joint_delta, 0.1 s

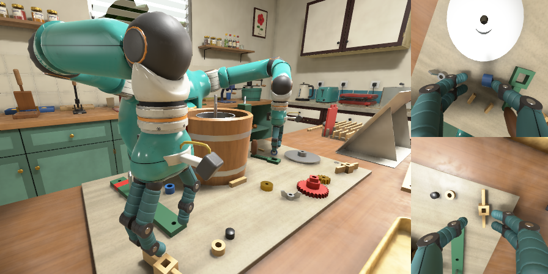R joints 113 71 -89 62 -76 85 -87, 623 -396 95, -1 0 -100, 20 -98 0, 42, tips 0 -30 146, 12 29 147, -12 29 147. L joints 119 68 -96 108 -82 76 -6, 490 196 50, -2 5 -100, 36 -93 -6, 42, tips 0 30 145, 12 -29 147, -12 -29 147. Torso joints 387. Base. Camera 825 -518 296, -69 67 -28, 69 72 0

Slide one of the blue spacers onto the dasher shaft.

R500500500500500500500501t500500500i500500500m500500500 L501512501507502503495501t500499500i500499500m500500500 B500500500
